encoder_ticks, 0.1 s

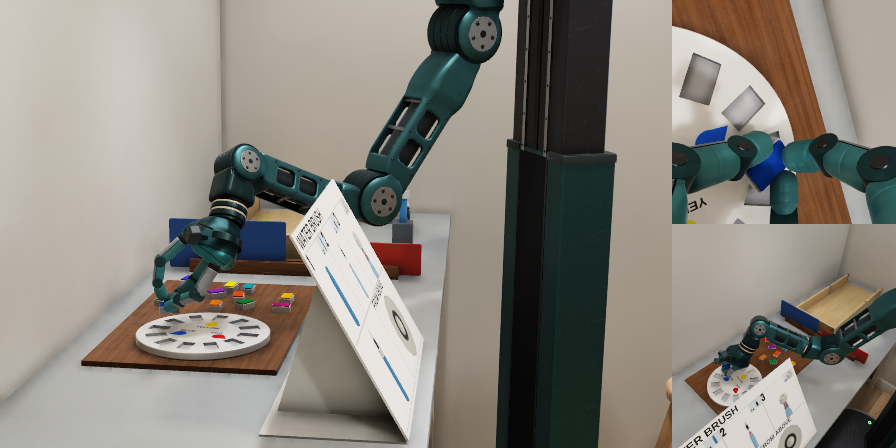R joints -14 29 85 25 -86 74, 644 146 75, 63 -10 -77, 26 -91 33, 13, tips 0 -17 152, 7 4 147, -16 9 151. Torso joints 631. Camera 887 1880 567, -28 -94 -21, -96 29 1
1894,2373,3017,2332,1071,2889,13,0,-17,152,7,4,147,-16,9,151,631

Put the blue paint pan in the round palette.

1896,2421,2897,2370,1110,2798,0,0,-9,149,7,4,147,-7,4,147,631
